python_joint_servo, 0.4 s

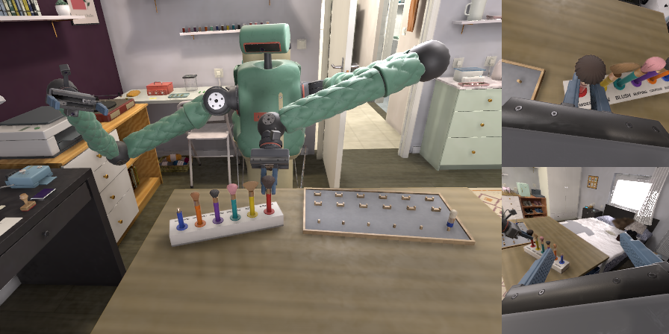R joints 18 65 25 112 110 -57 137, 666 -548 351, 74 67 -7, 64 -67 37, 110. L joints 116 27 -112 121 -128 70 99, 751 -41 112, 76 -10 -64, -13 -99 0, 17. Torso joints 451. Base. Camera 1467 -62 555, -89 -3 -46, -1 100 -5
right.servo_j([0.312, 1.126, 0.437, 1.962, 1.928, -1.000, 2.394])
right.gripper.move(0.110)
left.servo_j([2.025, 0.467, -1.955, 2.112, -2.240, 1.220, 1.733])
left.gripper.move(0.017)
torso.move(0.451)
base.move(0.000, 0.000, 0.000)

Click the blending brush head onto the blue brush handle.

right.servo_j([0.310, 1.125, 0.439, 1.963, 1.928, -1.001, 2.394])
left.servo_j([2.026, 0.468, -1.954, 2.113, -2.236, 1.220, 1.731])
left.gripper.move(0.027)
